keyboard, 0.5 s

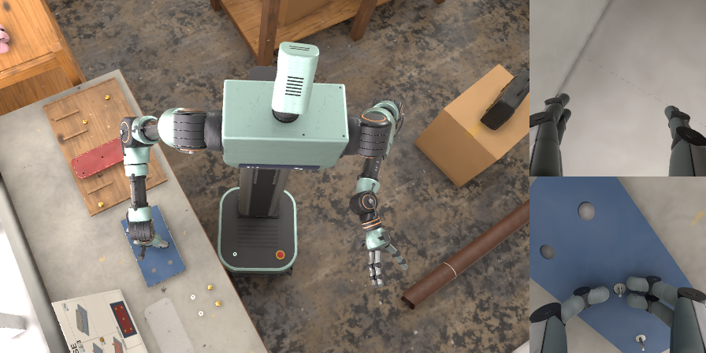R -307 1665 367, 0 100 1, -98 0 18, 20, tips 0 -19 129, 12 18 130, -12 18 130. L 489 1368 221, 36 23 -90, 78 45 43, 126, tips 0 75 145, 12 -74 147, -12 -74 147. Base. Camera 2539, 6 93 36, 100 -7 0

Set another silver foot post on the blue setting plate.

R> d7 r48 s9 k3 j3 x1
